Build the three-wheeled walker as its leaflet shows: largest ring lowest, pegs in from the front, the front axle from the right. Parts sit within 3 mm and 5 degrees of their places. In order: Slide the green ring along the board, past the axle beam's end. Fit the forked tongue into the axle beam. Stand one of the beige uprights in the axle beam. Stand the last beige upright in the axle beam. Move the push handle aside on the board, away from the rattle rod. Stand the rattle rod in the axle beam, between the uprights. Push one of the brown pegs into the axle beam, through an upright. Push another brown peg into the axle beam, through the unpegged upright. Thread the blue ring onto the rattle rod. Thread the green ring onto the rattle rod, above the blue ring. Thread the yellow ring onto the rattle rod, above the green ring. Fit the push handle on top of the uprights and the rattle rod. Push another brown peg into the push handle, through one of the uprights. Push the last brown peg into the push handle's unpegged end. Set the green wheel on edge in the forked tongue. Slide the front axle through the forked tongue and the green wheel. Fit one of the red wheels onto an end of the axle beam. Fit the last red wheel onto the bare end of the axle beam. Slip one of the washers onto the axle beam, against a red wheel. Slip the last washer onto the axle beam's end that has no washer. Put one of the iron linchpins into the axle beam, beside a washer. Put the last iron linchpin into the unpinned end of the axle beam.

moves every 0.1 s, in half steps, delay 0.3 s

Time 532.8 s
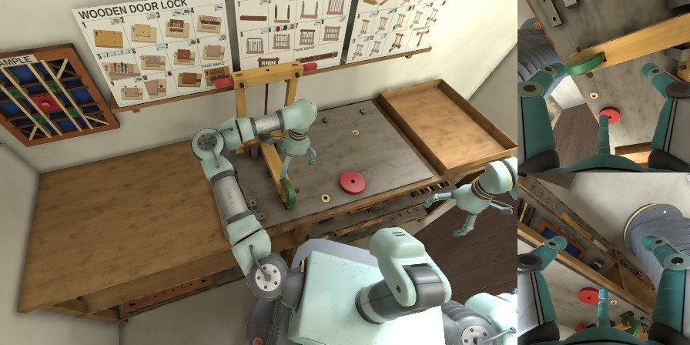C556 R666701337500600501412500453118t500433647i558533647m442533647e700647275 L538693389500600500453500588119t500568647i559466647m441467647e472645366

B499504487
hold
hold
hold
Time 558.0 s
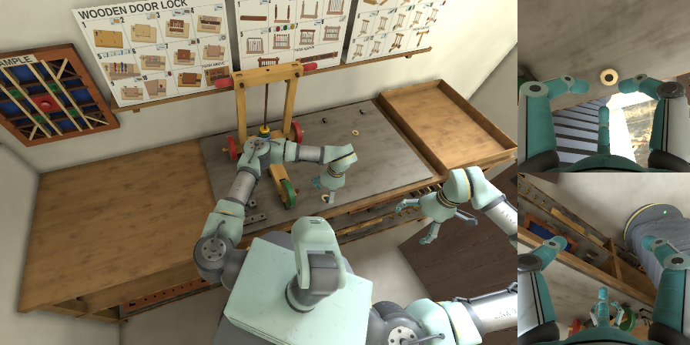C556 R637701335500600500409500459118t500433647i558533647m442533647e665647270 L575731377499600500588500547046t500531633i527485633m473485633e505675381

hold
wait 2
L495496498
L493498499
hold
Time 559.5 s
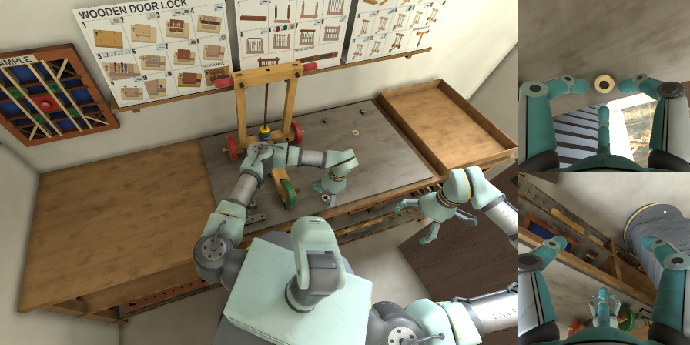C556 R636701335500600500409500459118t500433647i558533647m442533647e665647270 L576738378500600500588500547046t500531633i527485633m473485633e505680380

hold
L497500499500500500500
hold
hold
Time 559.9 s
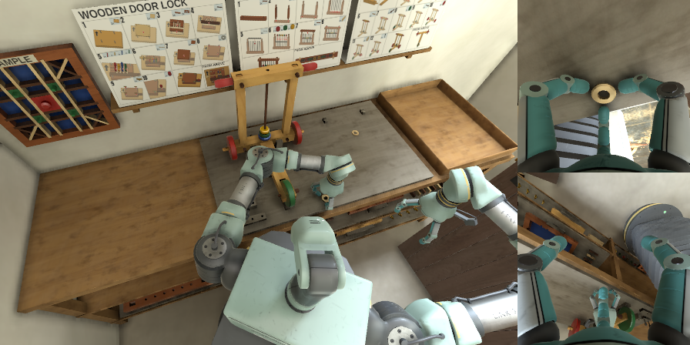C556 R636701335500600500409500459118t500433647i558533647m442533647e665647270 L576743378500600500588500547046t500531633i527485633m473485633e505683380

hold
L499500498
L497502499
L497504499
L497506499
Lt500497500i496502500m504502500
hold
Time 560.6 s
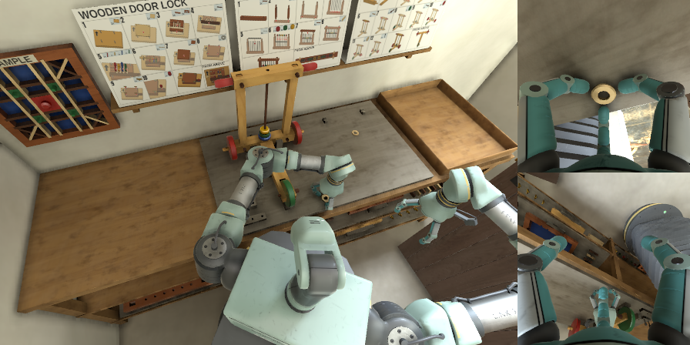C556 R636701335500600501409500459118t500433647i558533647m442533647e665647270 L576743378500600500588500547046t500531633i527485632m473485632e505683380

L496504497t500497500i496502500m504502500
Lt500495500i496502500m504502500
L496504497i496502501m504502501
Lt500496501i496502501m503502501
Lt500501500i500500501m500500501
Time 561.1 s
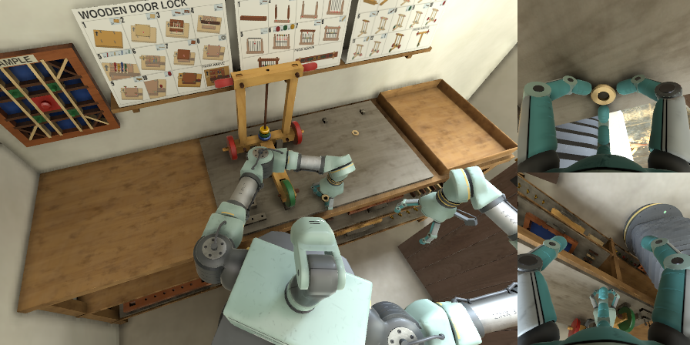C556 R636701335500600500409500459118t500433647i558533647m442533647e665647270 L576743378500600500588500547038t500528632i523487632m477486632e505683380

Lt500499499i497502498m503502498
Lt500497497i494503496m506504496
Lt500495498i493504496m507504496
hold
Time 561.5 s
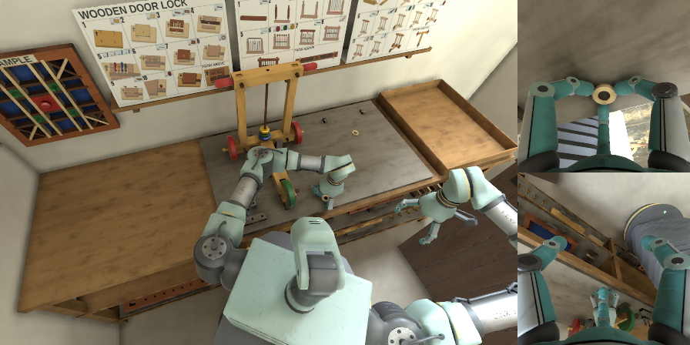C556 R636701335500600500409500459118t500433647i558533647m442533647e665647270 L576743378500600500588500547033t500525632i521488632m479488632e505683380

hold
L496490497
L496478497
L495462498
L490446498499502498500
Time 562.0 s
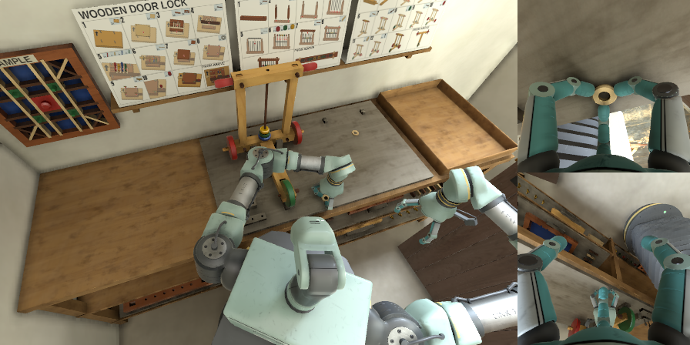C556 R636701335500600500409500459118t500433647i558533647m442533647e665647270 L576743378500600500588500547031t500524631i520489631m480488631e505684380

L464428496497508490500
L433416497494516480500
L403406501492522472500
L388406507490522469500
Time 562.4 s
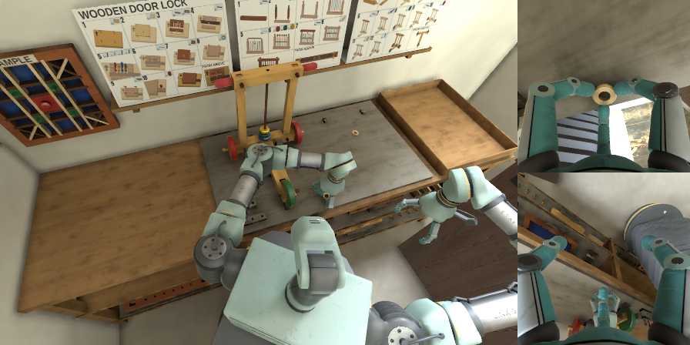C556 R636701335500600500409500459118t500433647i558533647m442533647e665647270 L575737377501600499589500546031t500524632i520489631m480489631e503679381

L382410512492520468500
L379416519492518468500e340496501
L378424526495516469500e338504488
L375428532495512469500
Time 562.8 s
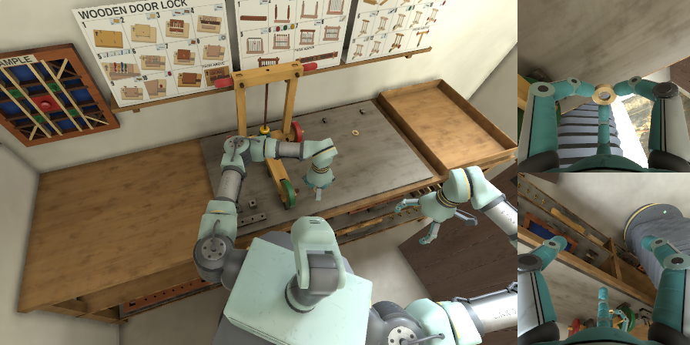C556 R636701335500600500409500459118t500433647i558533647m442533647e665647270 L559722378517598494592486536031t500524632i520489631m480489631e480675385

L373434538495510469500
L370438541497508468500
L368446545498506467500
L367450548499504469500
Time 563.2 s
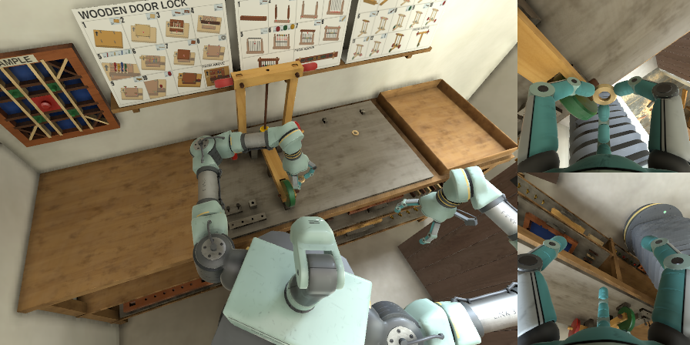C556 R636701335500600500409500459118t500433647i558533647m442533647e665647270 L540710383533594490591471529031t500524632i520489631m480489631e454676383

L369456551501500468500
L369460556502500465500
L370468557504498464500
L369474560505496463500
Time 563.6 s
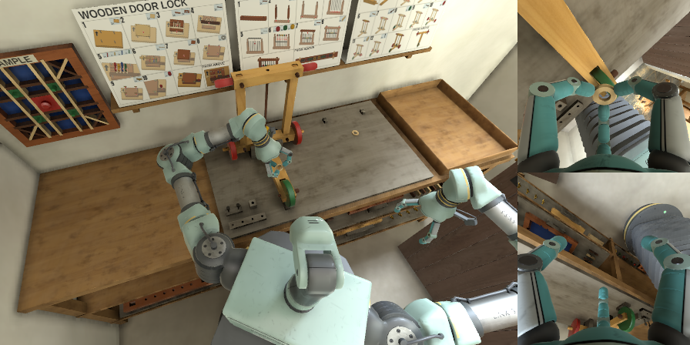C556 R636701335500600500409500459118t500433647i558533647m442533647e665647270 L520702391549586488585455527031t500524632i520489631m480489631e430676373

L370482562507494462500
L369490565509492461500
L374500566512490458500
L381510565513488457500
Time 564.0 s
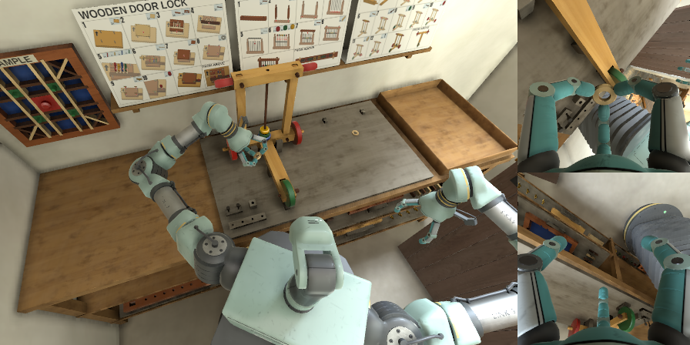C556 R636701335500600500409500459118t500433647i558533647m442533647e665647270 L500697401566575491574438527031t500524632i520489631m480489631e413677360

L390522562516486458500
L400532559518486457500
L414544555521484457500
L425552551523484458500
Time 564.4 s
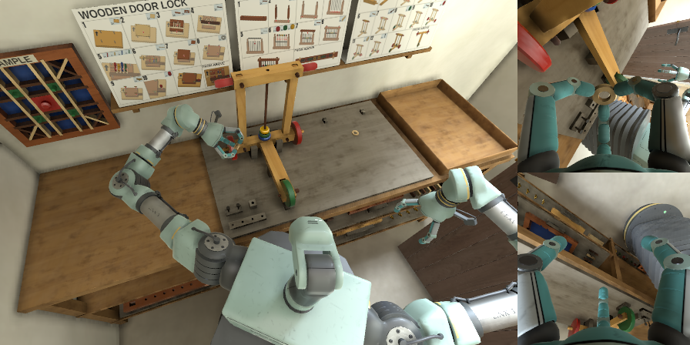C556 R636700335500600500409500459118t500433647i558533647m442533647e665647270 L481698412582558499556421527031t500524632i520489631m480489631e403677349

L439562543524484460500
L453570539525482462500
L468582533527482461500
L478588527528482463500
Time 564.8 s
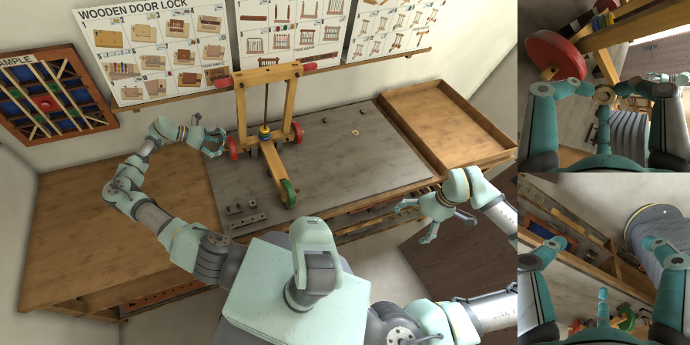C556 R636700335500600500409500459118t500433647i558533647m442533647e665647270 L468706421592536512534408520031t500524632i520489631m480489631e401680344

L487588523527484465500t500495497i495503498m506504498
L493580517524484469500
L498562510519488476500
L500544504512492485500
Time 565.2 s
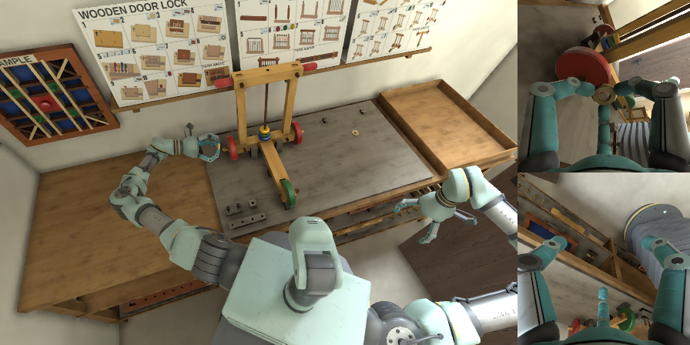C556 R636701335500600500409500459118t500433647i558533647m442533647e665647270 L464719426596514524512401509031t500524632i520489631m480489631e403692344

L501522502507496492500
L502508499
L501500497502498499500
hold
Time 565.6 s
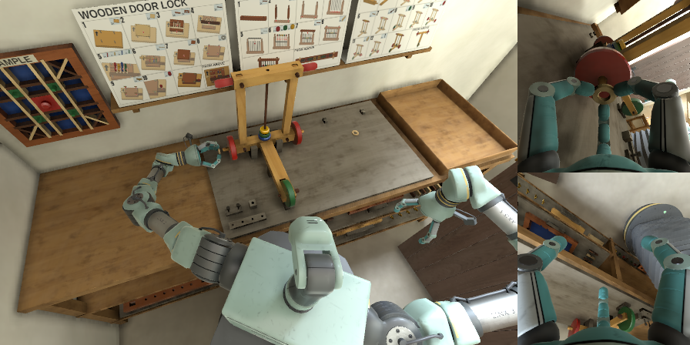C556 R636700335500600500409500459118t500433647i558533647m442533647e665647270 L463727428595501530501400501031t500524631i520489632m480489632e408702344

hold
hold
L504494498t500497498i493503496m507504496
L506494499
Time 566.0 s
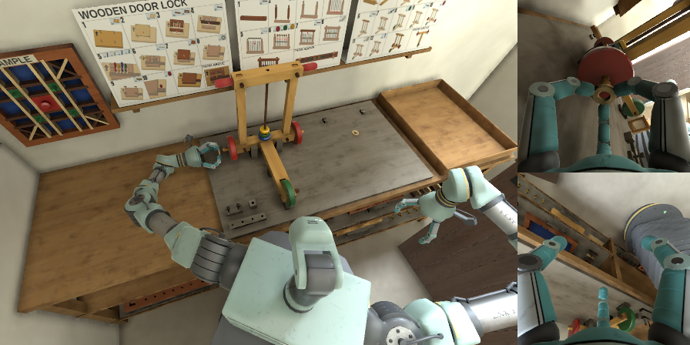C556 R636700335500600500409500459118t500433647i558533647m442533647e665647270 L463728428595500531500400500031t500524631i520489632m480489632e408703344

L510492502499502503500
L512492501
L514494501
L513496500
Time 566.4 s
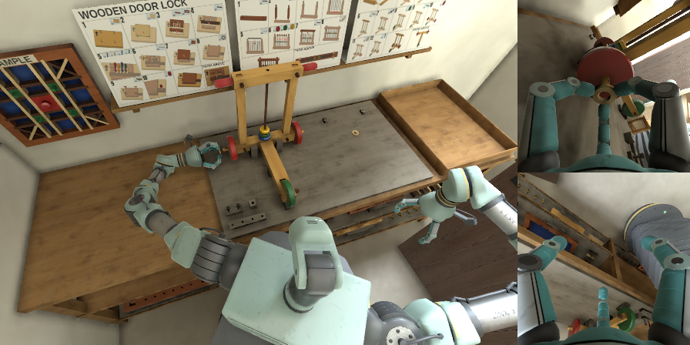C556 R636701335500600500409500459118t500433647i558533647m442533647e665647270 L464727429595501531501400500031t500525631i520489631m480489632e408702344

L514496501
L514496501
L514496501
L514496501
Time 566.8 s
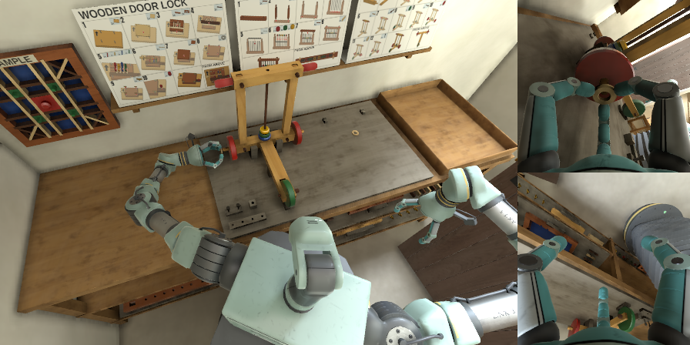C556 R636701335500600500409500459118t500433647i558533647m442533647e665647270 L466727429595502530502400501031t500525631i520489631m480489632e408702345

L514496501
L514496501
L514496501
L514496501
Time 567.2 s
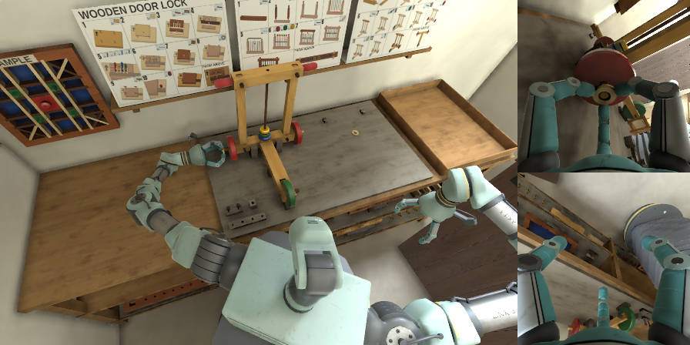C556 R636701335500600500409500459118t500433647i558533647m442533647e665647270 L468727430595502530502400500031t500525631i520489631m480489632e409703345

L514496501
L514496501
L514496501
L514496501
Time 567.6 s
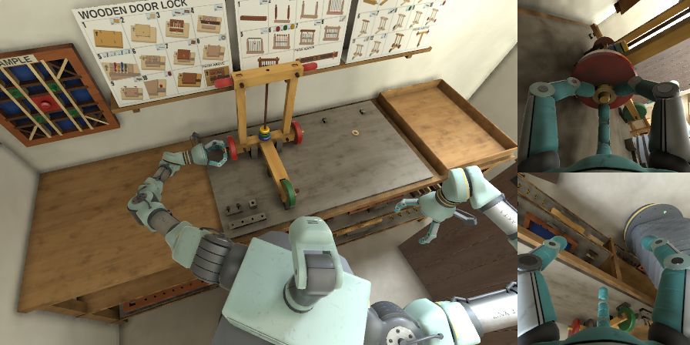C556 R636701335500600500409500459118t500433647i558533647m442533647e665647270 L470727431595502530502400501031t500524631i520489631m480489632e410703346

L514496501
L514496501
L512496501
hold
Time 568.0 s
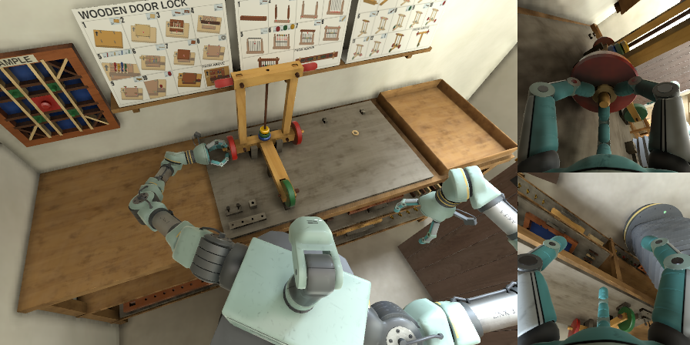C556 R636700335500600500409500459118t500433647i558533647m442533647e665647270 L472727431595502530502400500031t500524631i520489631m480489632e410704346

hold
hold
Lt500498499i497502498m503502498
Lt500500501i499500500m501500500
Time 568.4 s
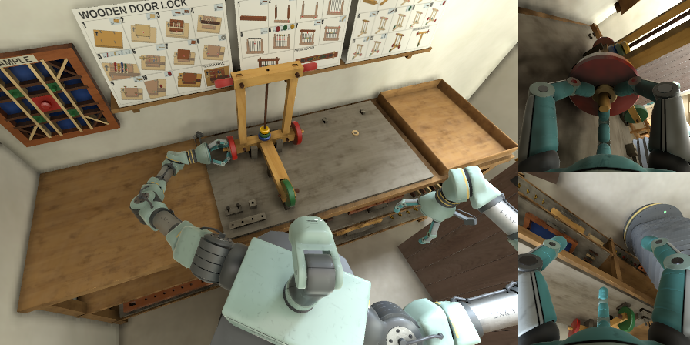C556 R636700335500600500409500459118t500433647i558533647m442533647e665647270 L473727432595502530501400501031t500524631i520489631m480489632e411704347

Lt500502500i501499500m499499500
Lt500503500i502499500m498499500
Lt500504500i503498500m497498500
hold
Lt500503500i502499500m497499500
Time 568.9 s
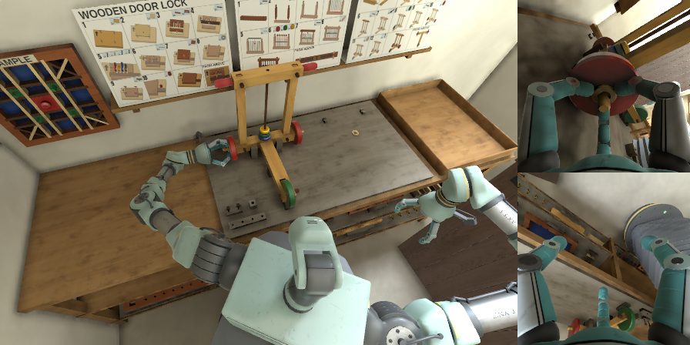C556 R636700335500600500409500459118t500433647i558533647m442533647e665647270 L473727432595501530501400500034t500526631i521487631m479488632e411704347

Lm497499501
Lt500502501
Li501499500m498499501
Li501500500
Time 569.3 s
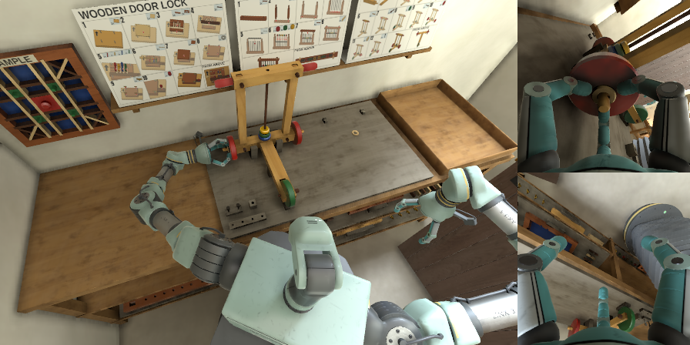C556 R636700335500600500409500459118t500433647i558533647m442533647e665647270 L473727432595502530501400500041t500530631i524486631m475486632e411704347

hold
Lt500501501i500500501m501500500
Lt500499501i496502499m504502499
Lt500497500i495503498m506503498
Lt500496499m504502498
L495498496t500501502i504497502m496497502
L482496491t500503502i506496503m494496503
L463494486499500503500t500504503
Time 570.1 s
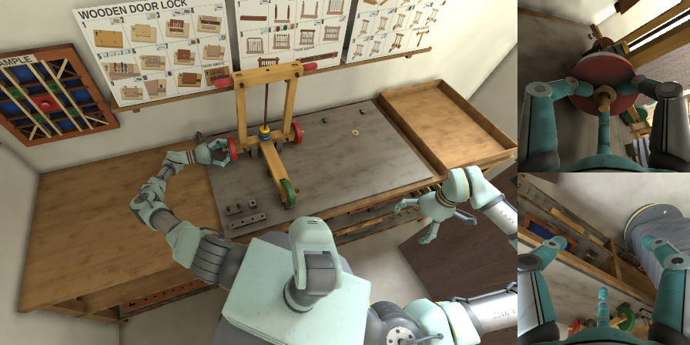C556 R636700335500600500409500459118t500433647i558533647m442533647e665647270 L473727432595501530501400500034t500527631i521488630m479488630e411704347

L446492479t500502501i502499501m498499501
L443488478496500509500
L454484481493502517500t500500499
L476474488490504528500t500499499
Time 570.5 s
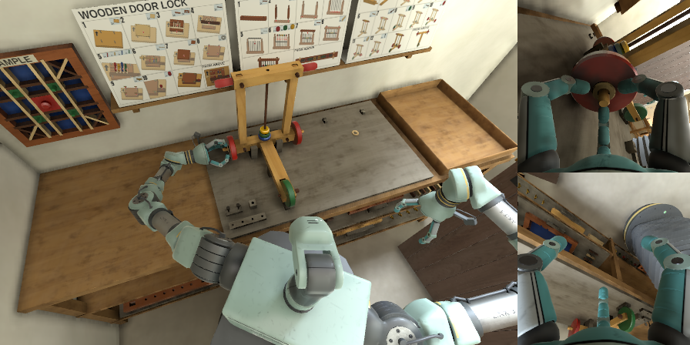C556 R636701335500600500409500459118t500433647i558533647m442533647e665647270 L469727430595502530502400501045t500530634i526485633m474485633e409703345

L496468493487504536500
L509464495484504542500
L517462493483504545500
L519460490481504546500
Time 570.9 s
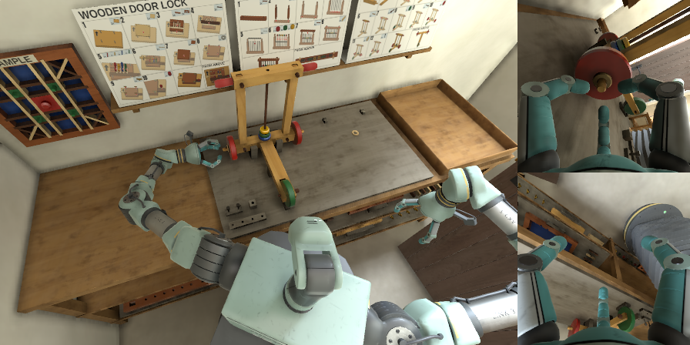C556 R636700335500600500409500459118t500433647i558533647m442533647e665647270 L464724428595515528514401506044t500530633i526485633m474485633e404695344

L519460485483504545500
L521460480484504547500
L522460477484502547500
L524458472484502547500
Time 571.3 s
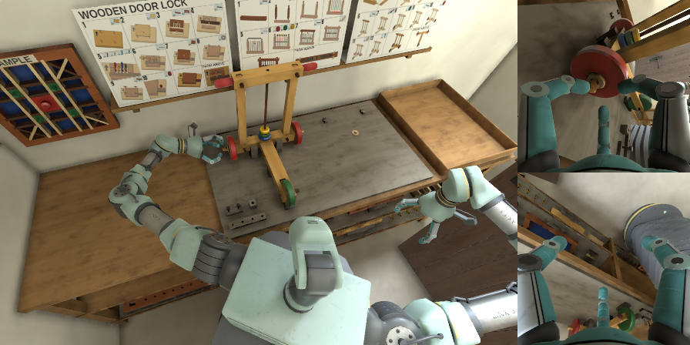C556 R636701335500600500409500459118t500433647i558533647m442533647e665647270 L466720427588541523538409514044t500530633i526485633m474485633e402684345

L523458467484502547500
L525460462485502549500
L528460458485502549500
L529460453487500548500
